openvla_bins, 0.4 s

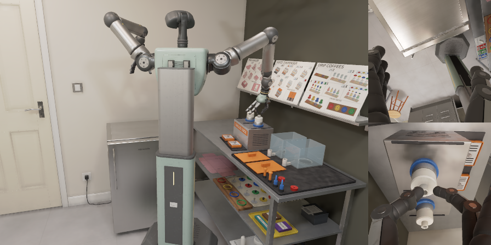R 567 -76 1921, -8 90 44, -96 4 -26, 13, tips 0 -18 143, 23 97 134, 0 13 143, -23 99 133. L -334 -393 1985, -1 96 27, 98 6 -19, 126, tips 0 76 145, 23 -74 147, 0 -74 147, -23 -74 147. Base. Camera 728, 1 -96 -27

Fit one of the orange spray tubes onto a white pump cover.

119 157 87 117 181 146 67 128 128 128 128 127 129 128 128 128 128 129 127 128 128 128 128 128 128 255 128 128 128 128 128 128 128 128 128 128 128 128 128 128 128
